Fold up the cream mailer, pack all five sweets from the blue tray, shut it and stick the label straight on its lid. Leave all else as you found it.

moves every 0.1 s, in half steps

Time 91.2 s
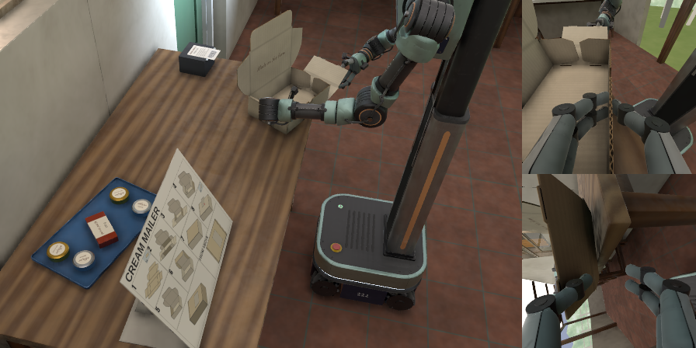C544 R592784687431531435523595521044t500469645i512530647m488530647e676704702 L551774616553550568577505437000t500508645i512494646m488495646e594725558

R450426474514488487500
R446434469513488489500t500499501
R440442464513488489500
R439454461515488488500t500498501
R440466459515490490500t500497500
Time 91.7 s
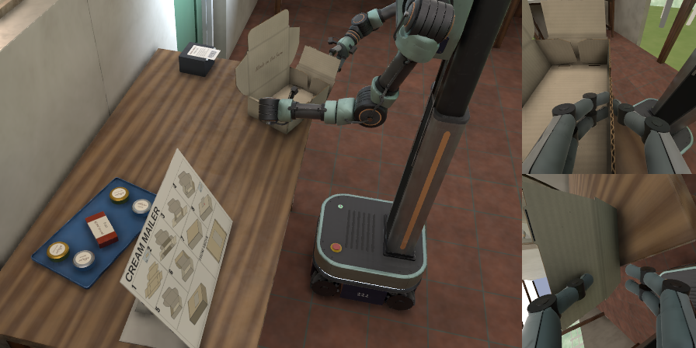C544 R578769679443547432530588536043t500470646i512530647m488530647e676695713 L551774616553550568577505437000t500508645i512494646m488495646e595725558

R444476461512492490500
R451484461
R462490460504498497500
R470494462504500497500
R477498467507500495500
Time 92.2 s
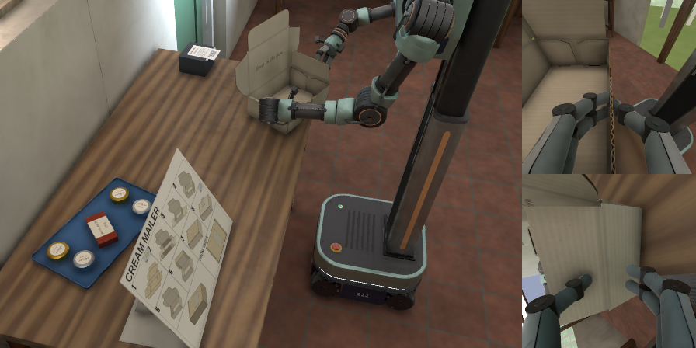C544 R566766670448554434533584542045t500468645i512530647m488530647e671705706 L551774616553550568577505437000t500508645i512494646m488495646e595725558

R481504472511500492500
R483510473512500490500t500497501
R484516474519500485500
R484518478528498476500
R487514482538500470500
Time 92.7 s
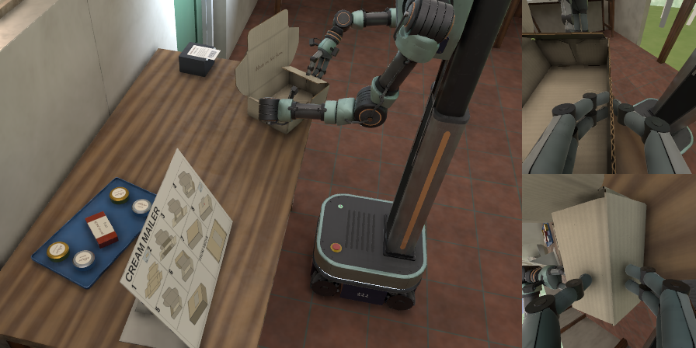C544 R562769664455568442542573554045t500468646i512530647m488530647e666715694 L551774616553550568577505437000t500508645i512494646m488495646e595725558

R490510485545500467500
R491508486546500463500
R492510489546500463500
R494514490540502467500
R498518490533500472500t500501500
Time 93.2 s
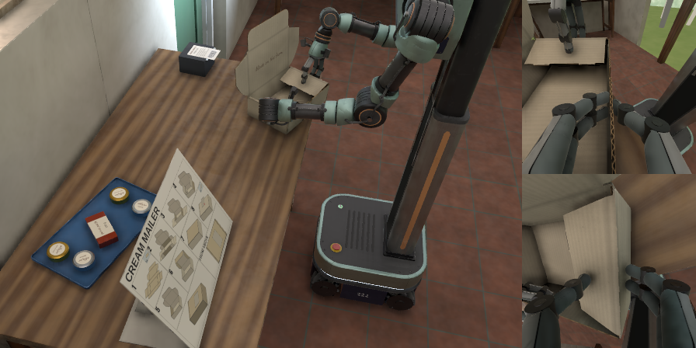C544 R559772662478594474558534574047t500466646i512530647m488530647e650727665 L551774616553550568577505437000t500508645i512494646m488495646e595725558

R502524492525500479500
R503526495516498486500
R504528497510498489500t500502500
R505528498506498492500
R505520498
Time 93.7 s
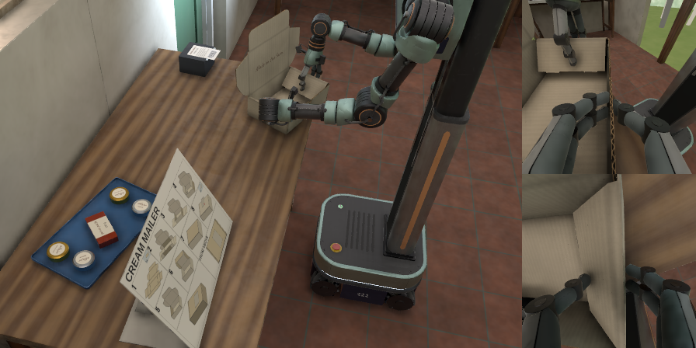C544 R559777661490599487561517577046t500467646i512530647m488530647e642727652 L551774616553550568577505437000t500508645i512494646m488495646e595725558

Rt500502500
Rt500503500
hold
Rt500501500i500497500m500496500
R506504501i500495500m500495500
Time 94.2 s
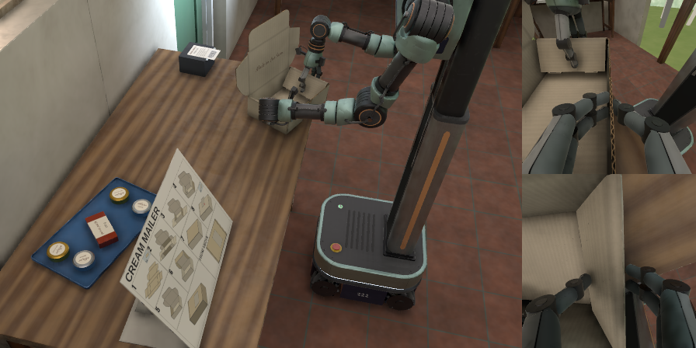C544 R559778661490599487561516578045t500468646i512530647m488530647e642727651 L551774616553550568577505437000t500508645i512494646m488495646e595725558

R507506504504500497500m500495500
R506508505i500495500m500500499
R504508505504500497500t500501500i500495500m500502500
R506508505504500497500i500495500
R506508505504500497500i500495500m500501500
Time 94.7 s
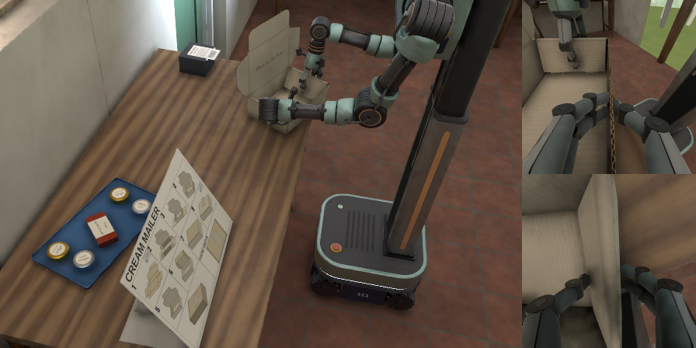C544 R560780662492599490561513578041t500467646i512522647m488528647e642727651 L551774616553550568577505437000t500508645i512494646m488495646e595725558

R506508505504500497500i500495500
R506508505504500497500i500495500
R506508505504500497500i500495500
R506506505504500497500i500495500
R504506505504500497500i500495500
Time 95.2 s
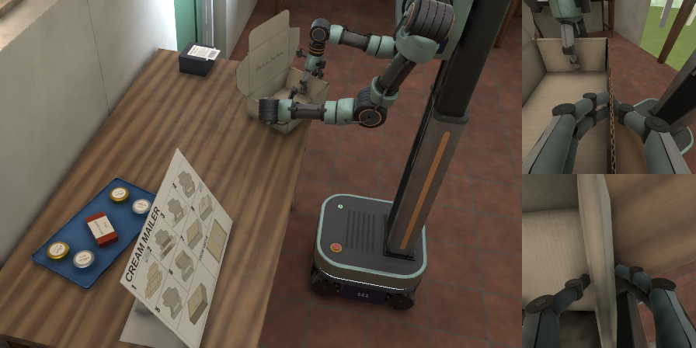C544 R562782664495600493562509578038t500467646i512515647m488528646e642727651 L551774616553550568577505437000t500508645i512494646m488495646e595725558

R505506503504500497500i500495500
R504504502i500495500
R504502502i500495500 Lt500474484i500515492
Ri500498500
Rt500511497i500494497m500493498
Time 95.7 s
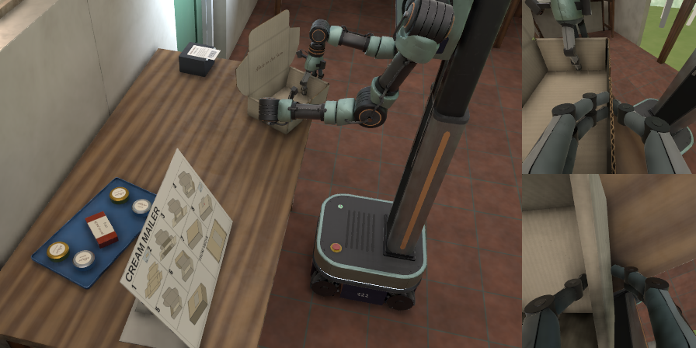C544 R562783664496600494562507578036t500466646i512510647m488528646e642727651 L551774616553550568577505437000t500508645i512494646m488494646e595725558

R502498501495500504500t500522494i500487494m500486496
R504494502489500508500t500530490i500481490m500480494
R504490505485500510500t500526491
R504488505485498512500t500526490i500477489m500489497
R503486504484498514500t500525490i500475488m500493498
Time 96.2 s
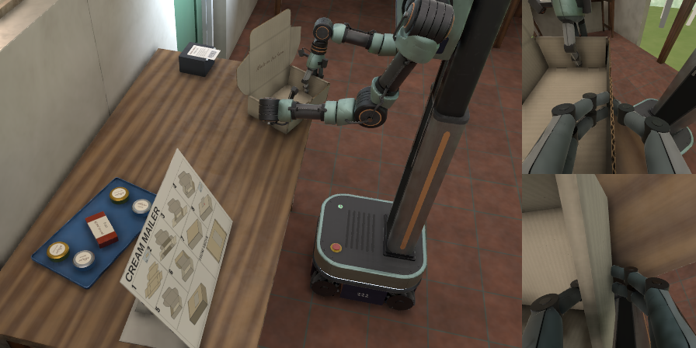C544 R562782665489598486561518577015t500477644i512508646m488509641e647727658 L551774616553550568577505436000t500508645i512494645m488494646e595725558

R502486501484500514500t500521492i500475489m500493499
R498488499488500510500t500516494i500476489m500494499
Rt500516494i500474488m500494499
Rt500518493i500474487m500494498
R500496496t500519492i500474486m500493497
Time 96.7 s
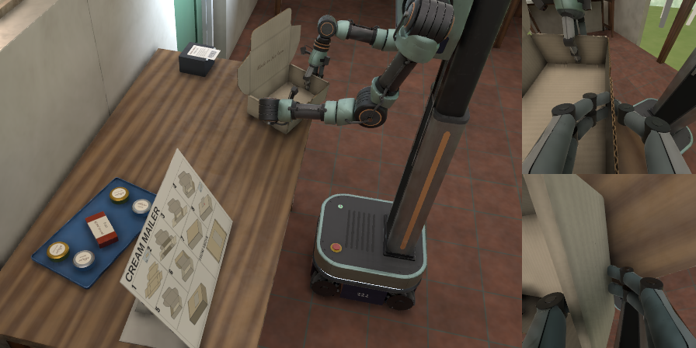C544 R562781665484596479560527576005t500483644i512504647m488505642e650726664 L551774616553550568577505436000t500508645i512495645m488494646e595725558

hold
hold
R500500496t500515494i500478489m500495498
R500504496t500506498i500491497m500498499 Li500514494m500520490
Rt500499500i500501500m500501500
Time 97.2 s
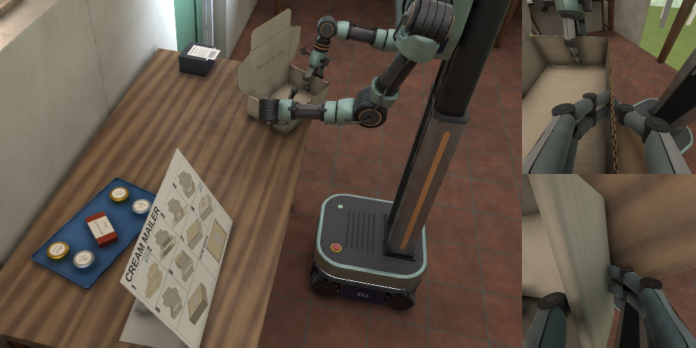C544 R562782665484596479560527575006t500482645i512505647m488505642e650726664 L551774616553550568577505436000t500508645i512494645m488494646e595725558

R500494496t500498500i500502500m500502500
R502466496504500497500t500497500i500502499m500503500
R503438499507500495500t500496500i500502499m500503500
R502424501510500494500t500488500i500518498m500514502
R506428505511500492500t500487501i500523499m500519504
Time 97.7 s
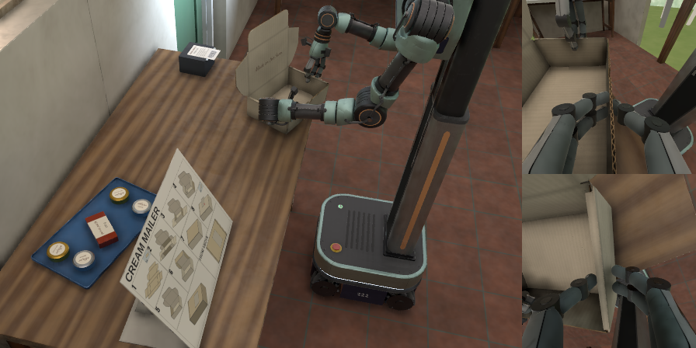C544 R563770665487598484561521577025t500473645i512516646m488515643e648727662 L551774616553550568577505437000t500508645i512494646m488494646e595725558

R516444517509500491500t500492501m500517504
R524466531509500491500t500499500i500510500m500511502
R521496525t500501500
R511514510m500503500
R502522501501498498500
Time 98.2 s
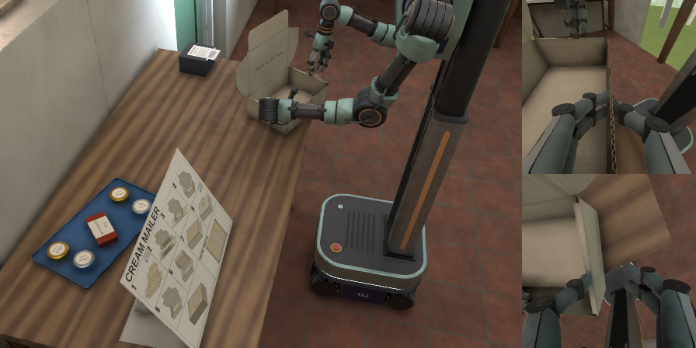C544 R567766670491599489561514578044t500469645i512530646m488529646e648727665 L551774616553550568577505437000t500508645i512494646m488494646e595725558

R501522498
R503522499
R504526502
hold
R505518503t500498502 Lt500475485i500516492m500520489
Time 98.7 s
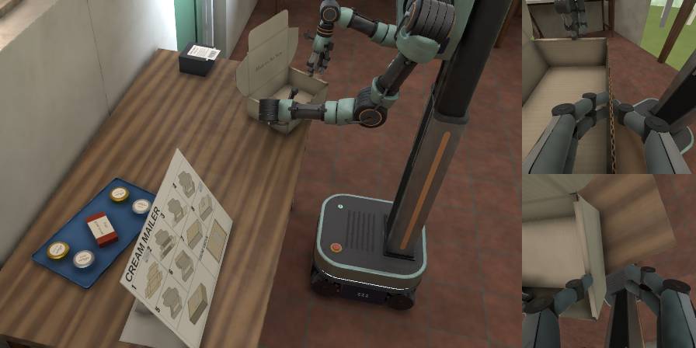C544 R566767670489599487560516578043t500470644i512530646m488530646e648727666 L551774616553550569577505437000t500508645i512494646m488494646e594724558

R505492503
R504468502t500498502
R500466500t500500502
R503482499t500501500
hold
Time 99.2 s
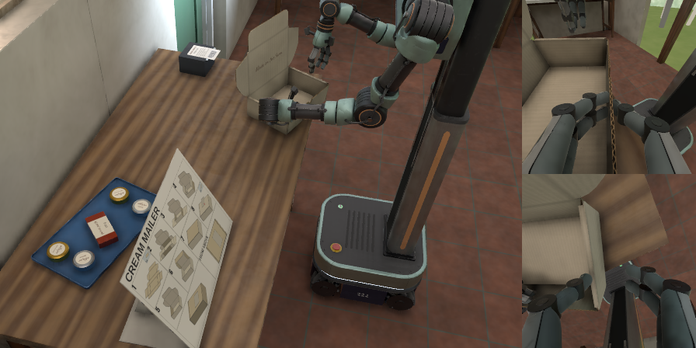C544 R567762670492599489561514578044t500469646i512530646m488530646e647727665 L551774616553550568577505437000t500508645i512494646m488494646e595725558

hold
L502502492500498500500
L500500482500494500500
L495498466498490499500
L492500451498486499500
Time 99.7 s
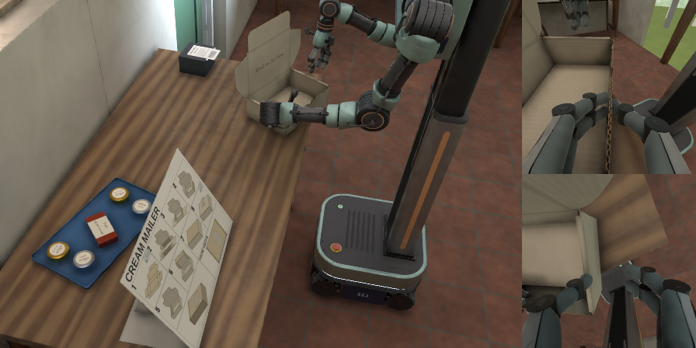C544 R567762670492599489561514578044t500469646i512530646m488530646e647727665 L550774612549550571580505441000t500508645i512494646m488493646e596725555

L490500438500480500500
L488500428500476500500
L484500419500472500500i500515493m500523488
L481500416500470500500
L480500413501468498500
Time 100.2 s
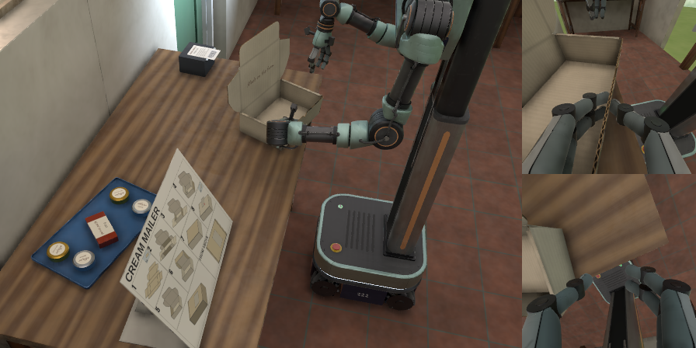C544 R567762670492599489561514578044t500469646i512530646m488530646e647727665 L545774592532551580592505461000t500507644i512494646m488492647e603727536

L481500416501470498500
L482500418500472500500
L484500428500474500500
L486500441500476500500
L488500451500480500500
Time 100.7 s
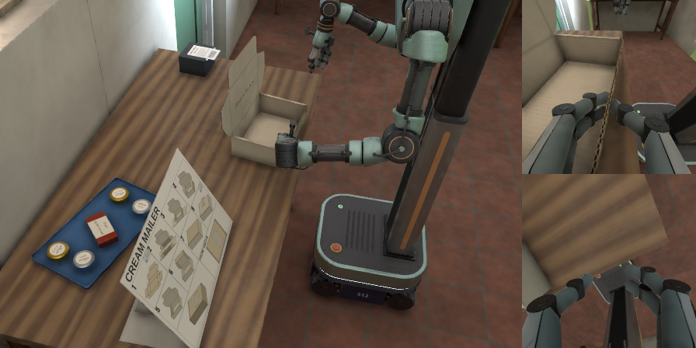C544 R567762670492599489561514578044t500469646i512530646m488530646e647727665 L540774574512550586598505483000t500507644i512494646m488492647e608722516

L492500464500486500500
L496500478
L500500491498496499500
hold
hold
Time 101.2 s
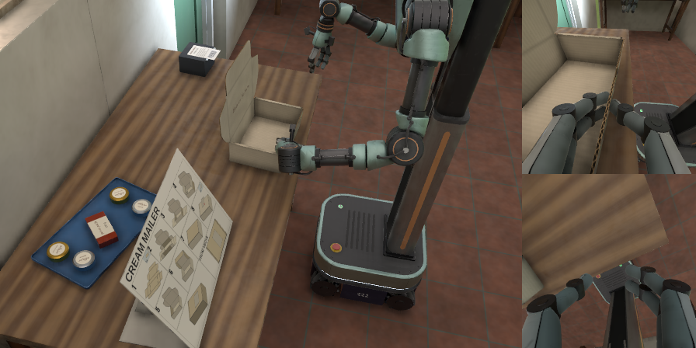C544 R567762670492599489561514578044t500469646i512530646m488530646e646727665 L538774569508551586599505488000t500507644i512494646m488492647e609720512

hold
R501496498 Lt500477486m500524487
R501488498e501490498 Le497494505
R502480501e502482501 L500502500e494486511
R502476501e504474502 Le493480514
R502472501e502470501 Le490476515
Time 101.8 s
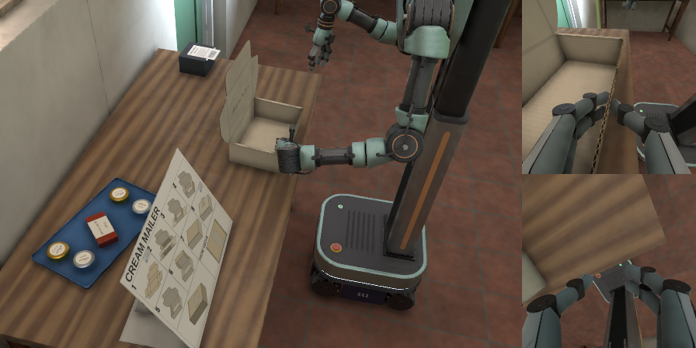C544 R567759670492599489561514578044t500469646i512530646m488530646e646724665 L538774569508550586599505488000t500507644i512494646m488492647e609718513

R502466501e502466501 Le489472517
R502462501e502462501 Le488470519
R503458499e503460499 Le485466519
R501456498e501458498 Le483464520
R500458500e500458500 Le481462519
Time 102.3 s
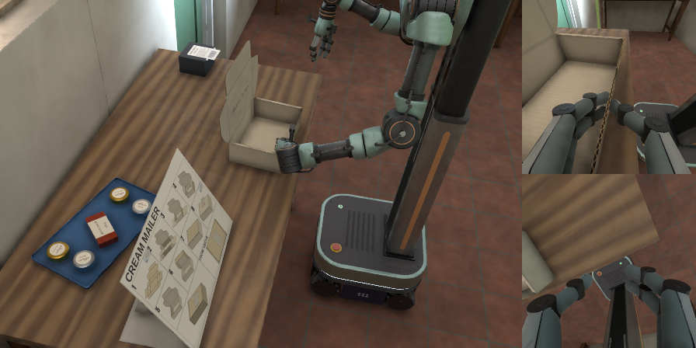C544 R567750670492599489561514578044t500469646i512530646m488530646e646714665 L538774569508550586599505488000t500507644i512494646m488492647e605709518

R500458500e502458501 Le478462520
R502460501e502460501 Le477462517
R502462501e502462501 L503500499e477464517
R502468501e502468501 Le479470514
R501470498e500474500 Lm500525486e480474512
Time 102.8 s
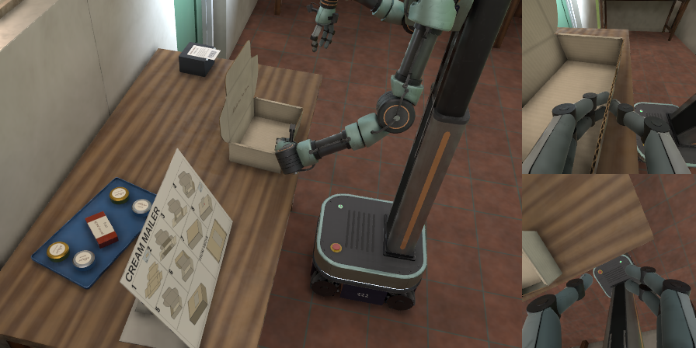C544 R567739670492599489561514578044t500469646i512530646m488530646e647704665 L538774569508550586599505488000t500507644i512494646m488492647e600700522

R503478499e501480498 Le484480510
R503484499e500486500
hold
hold
hold
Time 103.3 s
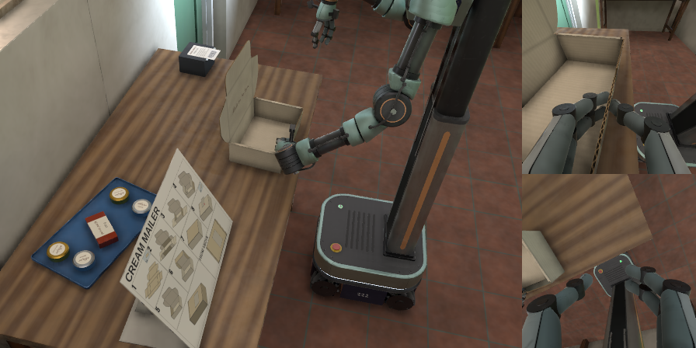C544 R567736670492599489561514578044t500469646i512530646m488530646e647700665 L538774569508551586599505488000t500507644i512494646m488492647e597697524

hold
B500501499
B502506494
B505514484
B508524474
B511533464
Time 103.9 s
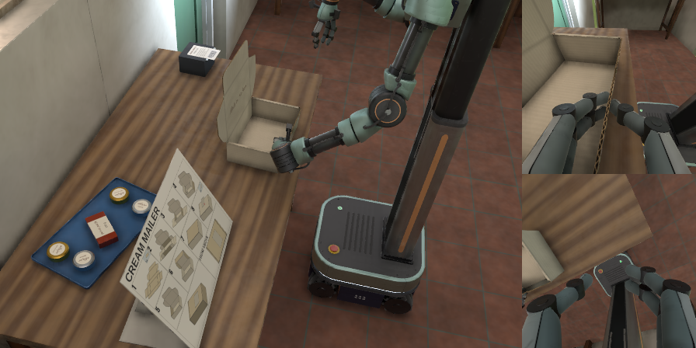C544 R568736669491599489564514575044t500469646i512530646m488530646e647700660 L535774570511551585599505484000t500507644i512494646m488492647e592697521

L496500495503500499500 B514541455
B517547447
B520553441
B523558435
B524563429
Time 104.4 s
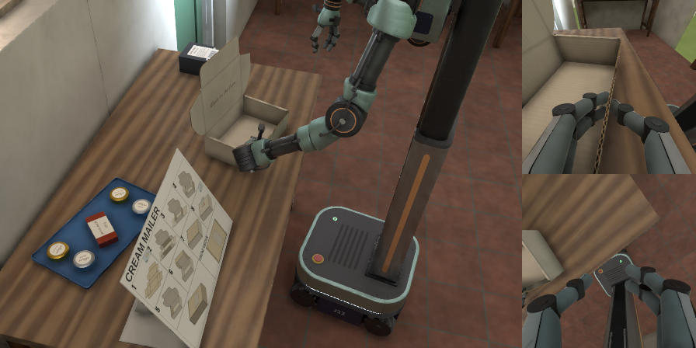C544 R567736659489599491578514561044t500469646i512530646m488530646e643700635 L516774568528550582593505465000t500507644i512494646m488492647e561697510

B525565426
R498498499 B526567425
B526566426
B525565426
B524562429
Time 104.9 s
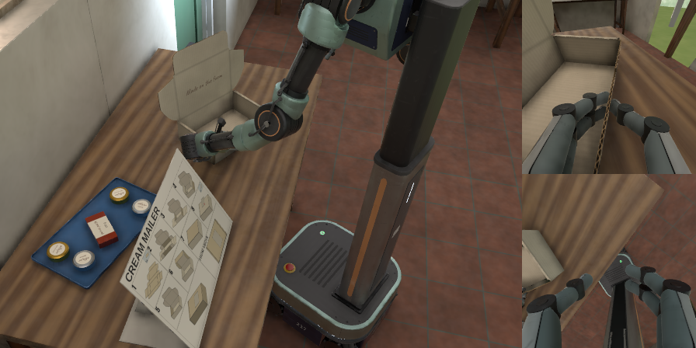C544 R563735646488599495591514538044t500469646i512530646m488530646e631700603 L489774573549550571581505441000t500507644i512494646m488493647e518697504

B523560433
B521556438
B519550444
Lt500478487m500525485 B516543451
B512534462
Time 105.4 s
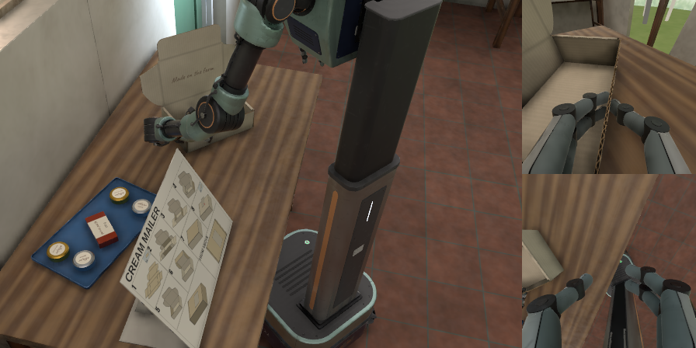C544 R558735638487599497598513518044t500469646i512530646m488530646e615700581 L470774582564550559566505425000t500507644i512494646m488493646e484697509

B509526470
B506518480
B502508491
hold
hold
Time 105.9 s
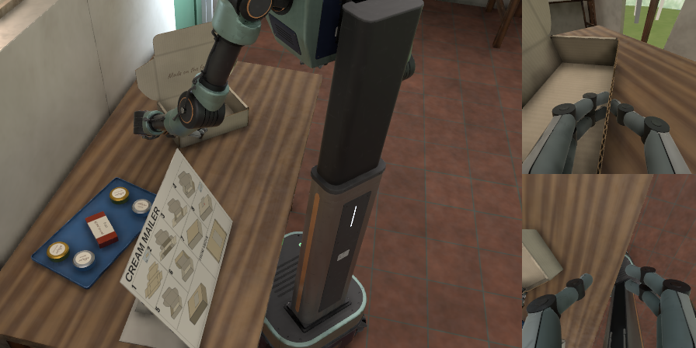C544 R557736636487599498598513511044t500469646i512530646m488530646e610700575 L465774585567550555561505421000t500507644i512494646m488493646e474697511

hold
hold
hold
hold
hold
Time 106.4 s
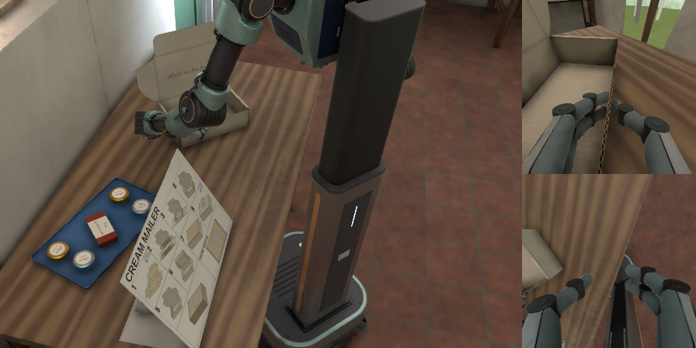C544 R557736636487599498598514511044t500469646i512530646m488530646e609700575 L466774585567550555561505421000t500507645i512494646m488493646e474697511

hold
Lt500486493i500509496m500516492
Lt500498499i500502499m500503499
Lt500501500i500499500m500499500
L503498499t500502500i500498500m500498500
Lt500503500i500497500m500497500
Lt500506500i500493500m500494500
Lt500515500i500484500m500485499
Lt500522501i500478501m500479500
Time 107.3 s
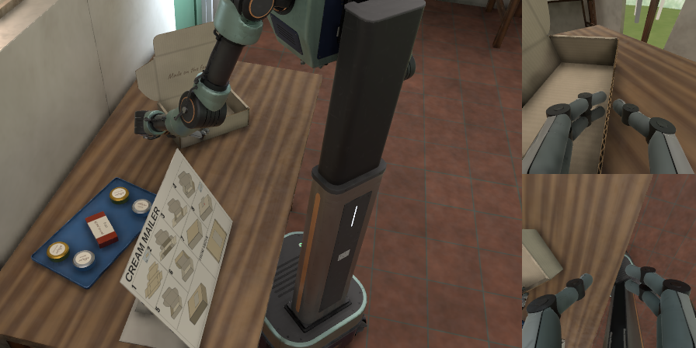C544 R557736636487599498598514511044t500469646i512530646m488530646e609700575 L466774585567550555561505421014t500516645i512486646m488485646e474697511

Lt500526500i500475500m500475500
Lt500523500i500476500m500476500
Li500483500
Lm500491500
Lt500503500
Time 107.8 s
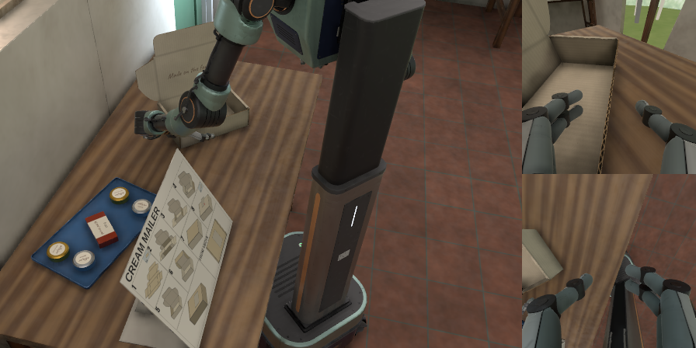C544 R557736636487599498598514511044t500469646i512530646m488530646e609700575 L466774585567550555561505421073t500546645i512455647m488455647e474697511

hold
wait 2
L496494495
L482484484
L469476473
L465472468
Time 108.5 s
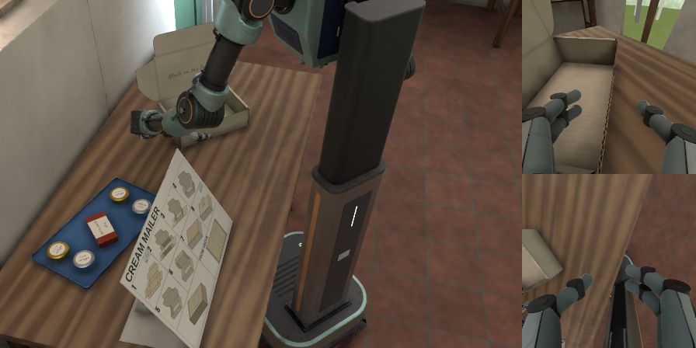C544 R557736636487599498598514511044t500469646i512530646m488530646e609700575 L462771583567550555561505421075t500547646i512454647m488454647e472696508

L463468463497496501500
L460456447486482504500
L458444435477472506500
L452442418470464505500
L446448410469458507500
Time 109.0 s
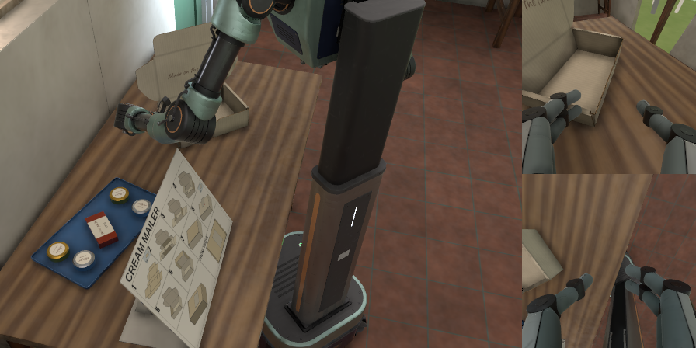C544 R557736636487599498598514511044t500469646i512530646m488530646e609700575 L452761571557559557571498430075t500547646i512454647m488454647e468688485

L439460402468454510500
L435472400468454510500
L436488403470454509500
L436500403472454510500
L436512398473454513500
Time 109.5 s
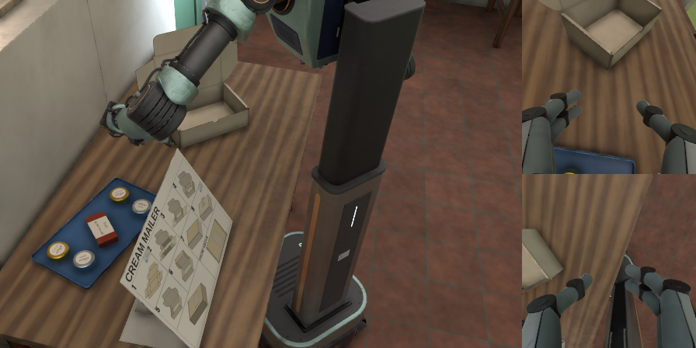C544 R557735636487599498598514511044t500469646i512530646m488530646e609700575 L432755542525581553595490471076t500547646i512454647m488454647e455658461

L439522398476456512500
L442528399480458512500
L441534397480458512500
L444536396482456513500
L448536396483456511500
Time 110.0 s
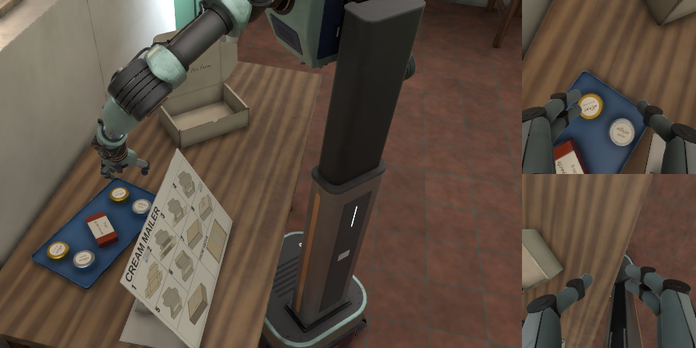C544 R557735636487599498598514511044t500469646i512530646m488530646e609700575 L416763515497591541599498511076t500547646i512454647m488454647e450646458

L454534394485456510500
L457530389488454510500
L463518386491454509500
L468508384492452507500
L480500417495466504500
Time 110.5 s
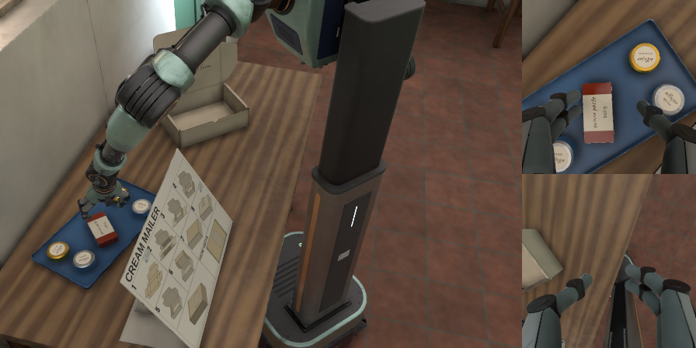C544 R557735635487599498598514511044t500469646i512530646m488530646e609700575 L404770486477594526586507550076t500547646i512454647m488454647e455647454

L492498464
L499498493499498502500
L502498501
hold
L502498501
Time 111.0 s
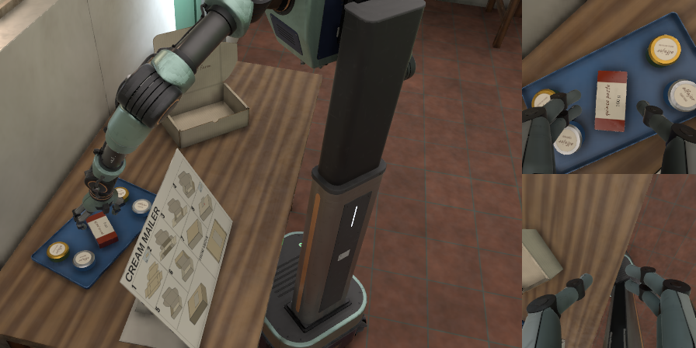C544 R557735636487599498598514511044t500469646i512530646m488530646e609700575 L403770482474594524583509556076t500547646i512454647m488454647e455647454

L498520499
L496550500
L501558503
L504548502
L504528500
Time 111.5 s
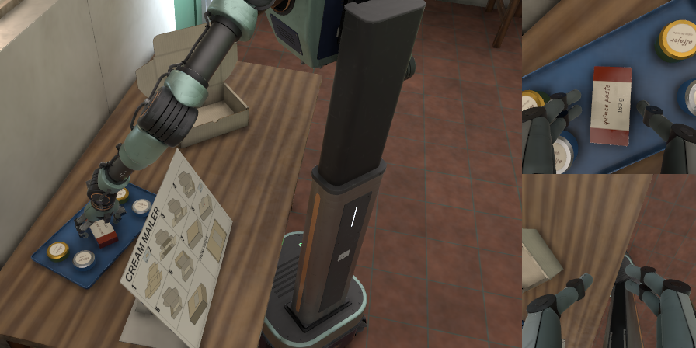C544 R557735635487599498598514511044t500469646i512530646m488530646e609700575 L402781482474594524583508555076t500547646i512454647m488454647e463662457

hold
L501500498
hold
L502498501500502500500
hold
